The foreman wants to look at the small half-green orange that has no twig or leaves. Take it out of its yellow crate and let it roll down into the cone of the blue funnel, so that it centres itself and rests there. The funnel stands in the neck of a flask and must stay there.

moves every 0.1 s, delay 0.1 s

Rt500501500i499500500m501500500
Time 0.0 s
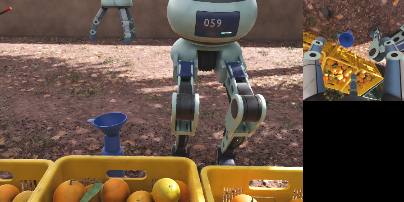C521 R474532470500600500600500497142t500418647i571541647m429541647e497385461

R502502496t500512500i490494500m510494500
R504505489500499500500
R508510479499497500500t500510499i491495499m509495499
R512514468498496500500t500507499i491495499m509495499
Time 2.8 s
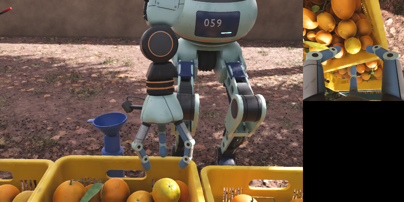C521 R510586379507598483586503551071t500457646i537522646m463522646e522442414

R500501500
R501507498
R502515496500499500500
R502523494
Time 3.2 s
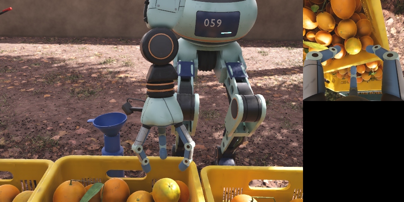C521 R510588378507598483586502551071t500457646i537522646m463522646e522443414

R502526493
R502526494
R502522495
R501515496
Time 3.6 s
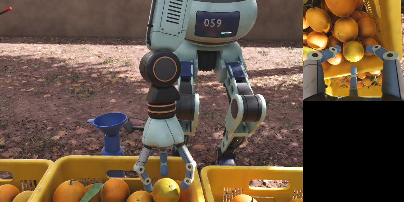C521 R511599376507598484585502552071t500457646i538522646m462522646e523455415

R501509498
R500505499
hold
R500500500500500499500
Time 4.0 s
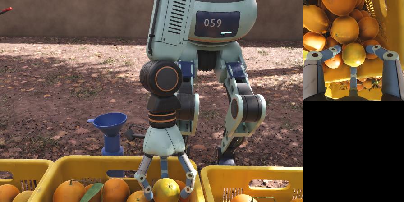C521 R511603375507598483585503552071t500457646i538522646m462522646e524460415

hold
R500500500500500500500
Rt500506500i495497500m505497500
Rt500512500i490494500m510494500
Rt500512500i490494500m510494500
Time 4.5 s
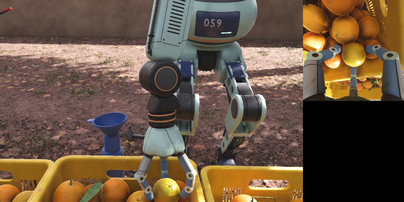C521 R511603375508598483585502552069t500458646i537521646m463521646e524460415

Rt500502500i499499500m504498500
Rt500503498i494496498m504498498
Rt500508497i488492496m509495496
Rt500511497i484491495m512493496
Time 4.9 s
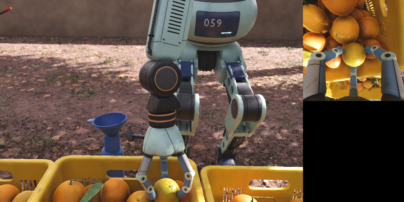C521 R511602375508598483585502552059t500463647i534520647m469518647e524460415

Ri485491495
hold
Ri487491496
hold
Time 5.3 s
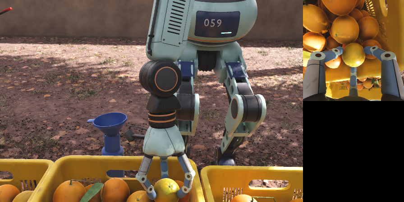C521 R511603375508598483585502552056t500464646i532519646m470517646e524460415

R500499500
R500494500
R500488501
R499478502
R498468504
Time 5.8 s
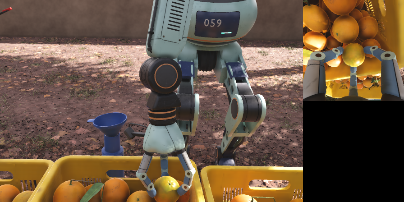C521 R512600375508598483585502552056t500464646i532518646m470517646e524458415

R494459510
R491456518501500500500
R485461528503500500500
R480470538503499499500
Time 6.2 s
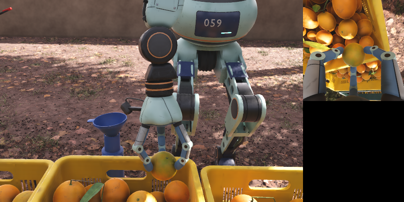C521 R509584379507598483586502552056t500464646i532518646m470517646e522440415

R477482544503499499500
R475490547504500499500
R474495547504500499500
R474496548504499500500
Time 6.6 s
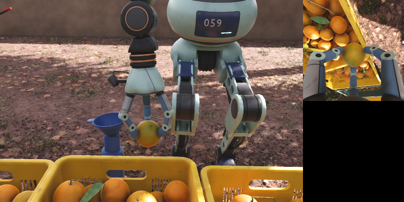C521 R499575397508599488585499552056t500464646i532518646m470517646e513429420

R474497549504499500500
R474497547504500500500
R473497548504500500500
R474497547504500500500
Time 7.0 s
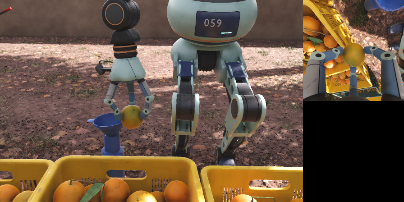C521 R488574418509599493585496553056t500464646i532518646m470517646e502426428

R474497548504500500500
R475497546503499500500
R475499547503499500500
R475504546503500500500
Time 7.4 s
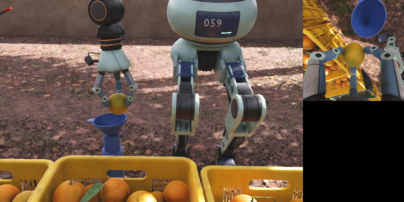C521 R476572438509600497585494553056t500464646i532518646m470517646e491425438

R480512537
R487518528502500500500
R493519516
R498515507t500510497i487491496m511496497
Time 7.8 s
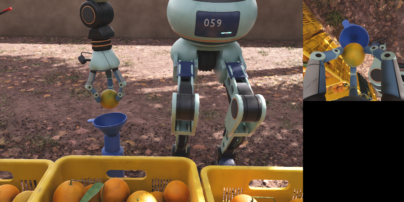C521 R468577455510600500585492553056t500464646i532518646m470517646e481429448

R500507501
hold
hold
R500500500
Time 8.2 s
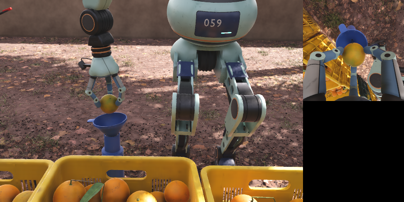C521 R467581456510600501585491553056t500464646i533518646m470518646e480433449

R500501500
R502505500
R504510500
R505516500
R506521500
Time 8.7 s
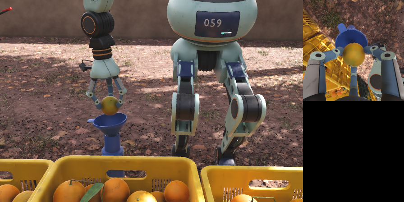C521 R468583456510600501585491553056t500464646i533518646m470518646e480436449

R505520500
R503516500
R502511500m510494497
R500506500
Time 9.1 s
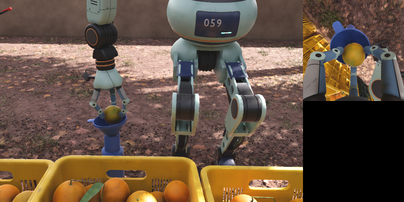C521 R470592457510600501585491553056t500464646i533518646m470518646e480443448

hold
R500500500
hold
hold
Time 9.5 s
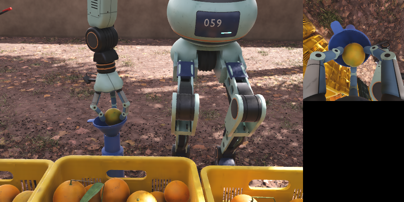C521 R471593456509600501585491553056t500464646i532518646m470517646e480445448

R500500500t500507498i490493497m508496498
Rt500502499i497498499m503499499
Rt500499500i501501500m499501500
Rt500497500i503502500m497502500
Rt500497500i503502500m497502500
Rt500497500i502501500m496502500
Rt500498500
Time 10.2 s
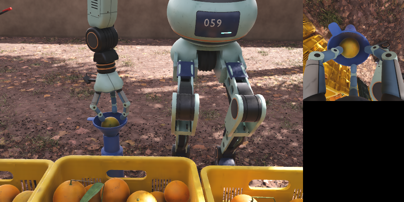C521 R470593456509600501585492553062t500461646i535520646m468519646e480445448

hold
R500499500i500501500
R499493500t500499500
R499485500
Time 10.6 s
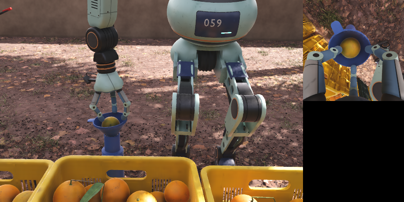C521 R471593456509600501585491553065t500459646i536520646m465520646e480445448

R498474500
R497464500m499500500
R496457500
R496455500
